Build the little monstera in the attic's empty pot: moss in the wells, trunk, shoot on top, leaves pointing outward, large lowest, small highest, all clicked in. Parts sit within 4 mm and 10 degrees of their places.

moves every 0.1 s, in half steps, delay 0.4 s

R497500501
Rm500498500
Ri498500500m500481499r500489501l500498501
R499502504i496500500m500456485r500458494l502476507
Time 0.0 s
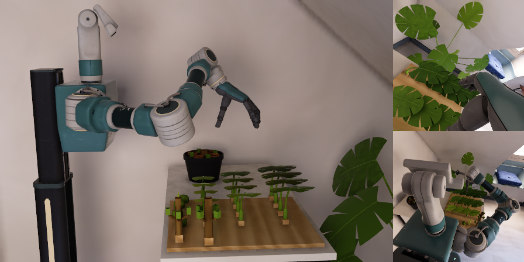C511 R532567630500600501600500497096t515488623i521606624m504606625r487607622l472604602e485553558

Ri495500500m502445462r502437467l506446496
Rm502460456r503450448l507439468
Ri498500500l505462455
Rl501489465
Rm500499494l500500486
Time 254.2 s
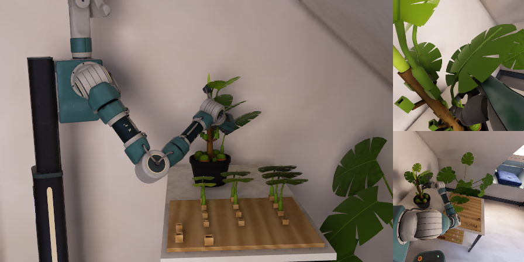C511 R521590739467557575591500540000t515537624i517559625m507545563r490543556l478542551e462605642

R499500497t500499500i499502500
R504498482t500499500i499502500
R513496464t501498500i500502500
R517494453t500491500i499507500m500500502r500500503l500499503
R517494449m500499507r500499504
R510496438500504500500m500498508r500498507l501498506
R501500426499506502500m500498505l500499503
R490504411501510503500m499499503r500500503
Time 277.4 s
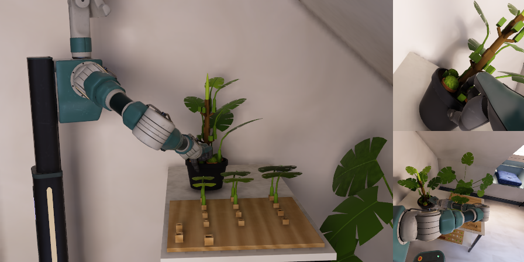C511 R504623715514587548525450583018t520528623i514577623m507545563r490542556l478542551e471563599

R543488509503464499500
R541488511501464498500
R538488514500466500500
R532490516502470501500
R526498516503476499500
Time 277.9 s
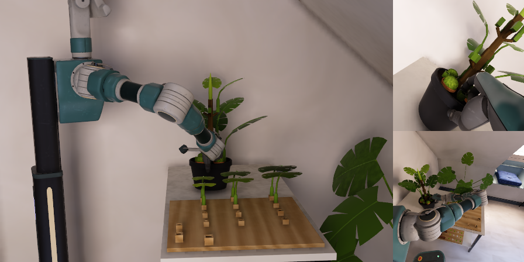C511 R513622713501586551502449586018t520528623i515577623m507545563r490543556l478542551e484547609

R518504515503484499500
R507506515
R499504515500496500500t501539481i506456484
R496502516t500515496i502484498
Rt501500500i500501500
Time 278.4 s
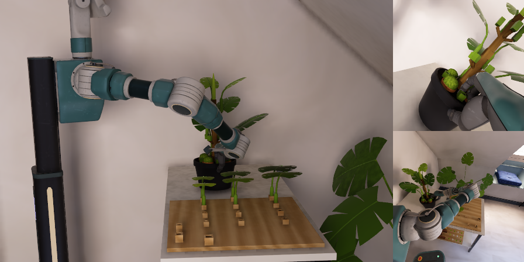C511 R522623713487586549478450584018t520528623i515577623m507545563r490543556l478542551e493545623

Rt500504499i499506500
Rt500505499i499507500
Rt500505499i500505500
Rt499501499i500506501m500500502r500499501l500499501
Rt497491500i500509502m500499506r500499502
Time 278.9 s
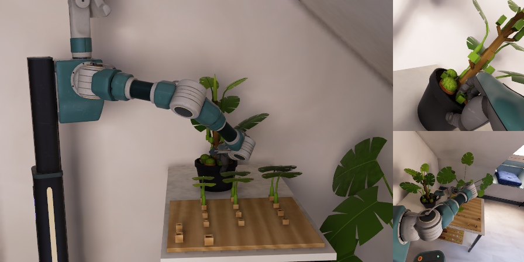C511 R523623714485586549475448582024t520520624i516573623m507545563r490543556l478542551e494547627

Rt495491500i500506502r500498506l500499504
Rt494492500i500502501m500500506r500499505l501499504
Rt497497500i500498500m500500506l501499506
Rt499501500i500496500r500500502
Rr500500502l501499504
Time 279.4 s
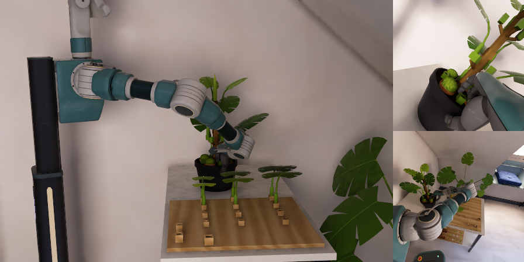C511 R523623715485586548475449582033t519516624i515584624m507544565r490542557l478541551e494546627

Rr500500502l500500502
Rr500500502
R498498499r500500502l500500501
R499484491
R502468482500502500500r500500501
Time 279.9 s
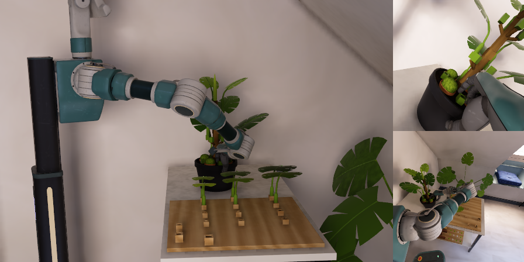C511 R523623715485586549475449582038t515511624i515583625m507544574r490541563l479539559e494547627

R505460474498504499500
R506460472498504499500
R502474482e488492474
Re491514484
R497500501e490526486
Re488528485
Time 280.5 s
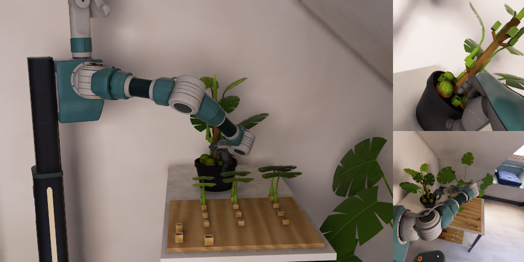C511 R524618712486586549476449583037t514511624i515583625m507544574r490541565l478539560e493543623

R497494497501504498500t501505500i500494500
R497482486501508498500t501511500i500489500e480504467
R495476479503516499500t500511500i500488500
R490482479504526499500t500503500i500496500
R486492486506532500500t501511498i502488498m500500499r500500499l501500499
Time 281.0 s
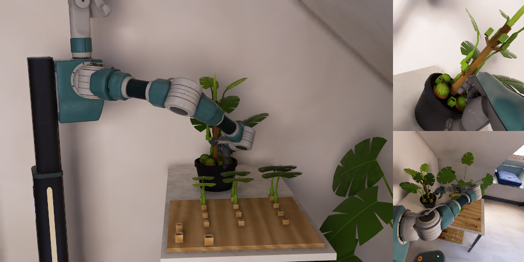C511 R524615709486587548477450583037t514511624i515583625m507544574r490541565l478539560e490545618

R480500491507536498500t500499500i500499500m500500501r500500501l501500500
R477504492509536499500t500502501i500498501
R477504494510538497500t500509498i500492498m499500500r500499500l500500499
R479506494510538497500t503531490i504471489m500500497r500500497l500500498
R477508494509538499500t500502500i500498500m499500500r500499500l500500499
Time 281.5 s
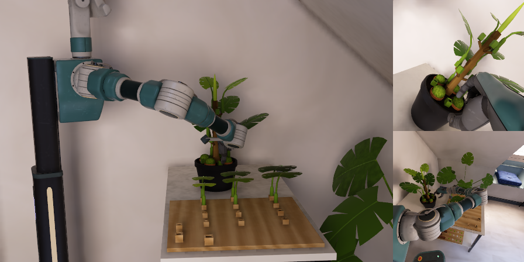C511 R523610705496585552491448585020t515522624i516570625m507544574r490541565l479539560e483545606

R477508494509534499500t499490503i498512504m500500501r500500501l500500501
R480508497506526500500e460536477
R484506498504520499500
R485504501503518499500
R483506500503516499500t500499500
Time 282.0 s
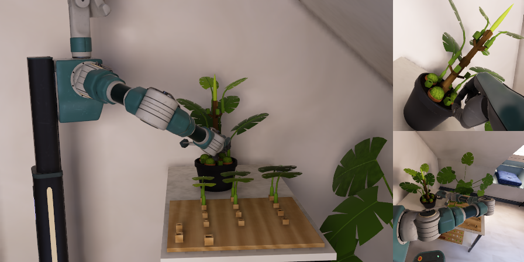C511 R519611703515581557518441578000t516540620i517552621m506544573r490540564l479539558e471552595

R482506504504516499500i500501500
R483506500504516501500
R481506499503516503500e426580505
R482506496504518501500e417586512
R472512494504524506500e390604528
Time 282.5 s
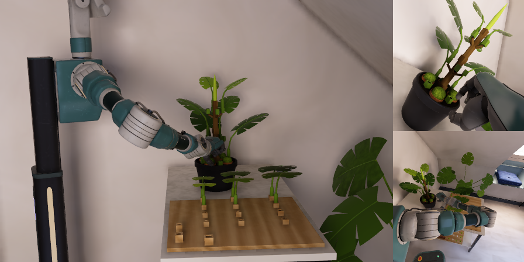C511 R515613702526578556533438571015t515526624i515567626m506544574r490540566l479539560e459563590

R463516491506530513500
R452522491508530520500
R449530494508526524500
R449534500509520529500
R451536506511514529500
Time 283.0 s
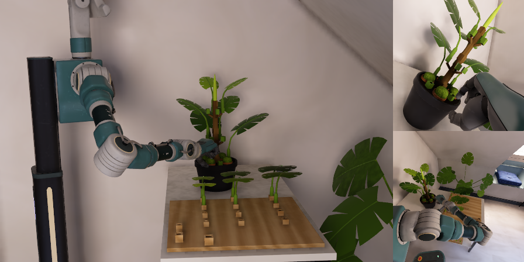C511 R511614701533577554546437562015t515526624i515568626m506544574r490540566l479539560e439585592

R454538504512514530500
R453542500512514532500
R456538492512516532500
R459534483511520529500
R463528474509524527500
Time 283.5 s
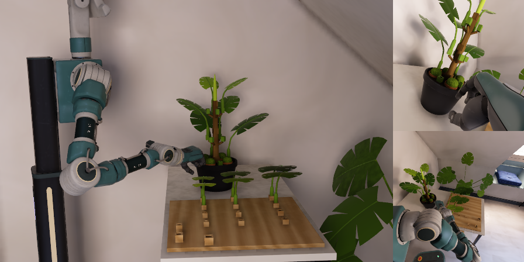C511 R496623700524580555573448544015t515526624i515568626m506544574r490540566l479539560e408602604

R466524464509526527500
R473520456507528526500
R477518451506528524500
R482516449507528522500
R486516446510530521500
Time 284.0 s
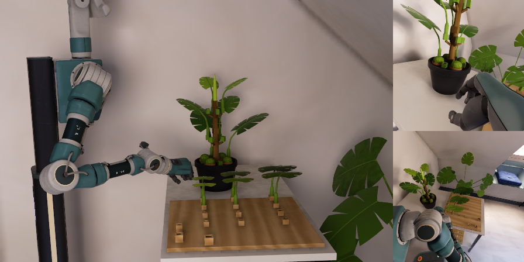C511 R486631696514579559589464527015t515526624i515568626m506544574r490540566l479539560e394602609

R492512442512532519500
R497510439513532517500
R505508434515530516500
R511506429519528513500
R518502428521528508500
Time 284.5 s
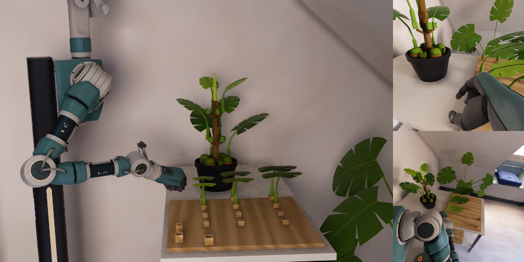C511 R481635683512577562599484501015t515526624i515568626m506544574r490540566l479539560e377599615

R522500427523526502500
R529496432522524499500
R532494437520522497500
R536492447518520496500
R539494452517520495500
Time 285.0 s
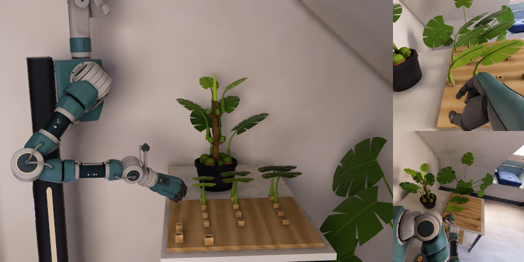C511 R482636665521569570596499473015t515526624i515568626m506544574r490540566l479539560e370594615

R542492462513520494500
R539494476510518497500
R525498490
hold
R500502500
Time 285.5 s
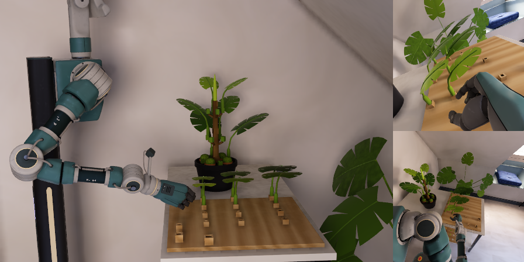C511 R492633650536554576589503455015t515526624i515568626m506544574r490540566l479539560e373591608

hold
R501502503
R509506512
R517510523500502500500
R523514530
R524516532
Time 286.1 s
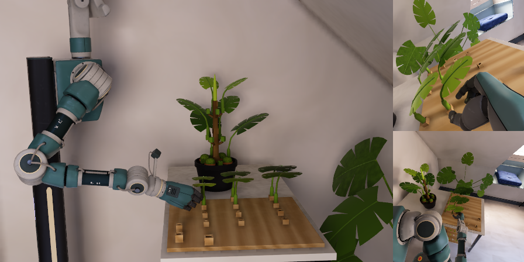C511 R497632646543551575585504448015t515526624i515568626m506544574r490540566l479539560e375595612

R522516527
R519512524
R511508517498500499500
hold
hold
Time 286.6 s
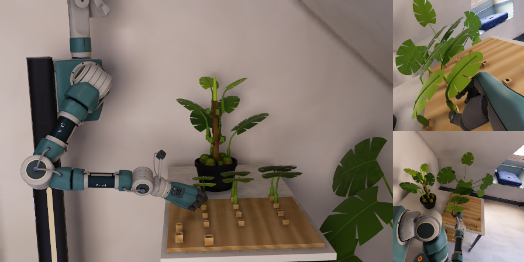C511 R502635652544550575585504447015t515526624i515568626m506544574r490540566l479539560e379603621

Rt500501500i500498500
Rt500505500i500494500
hold
Rt500504500i500494500
Rt500504500i501494500
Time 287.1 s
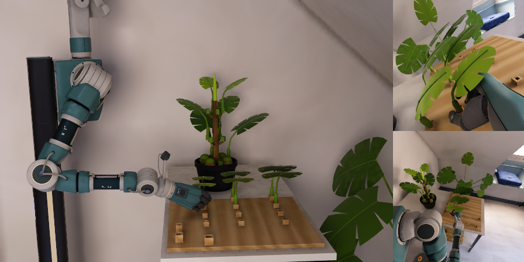C511 R504636654544551574585504447015t515526624i515568626m506544574r490540566l479539560e380605623

Ri501494500
Rt500504500i501494500
Rt500501500i500497499
Rt500507498i501491497m500500499r500500499l500500499
Rt501514495i502486494m500500497r500500497l501500497
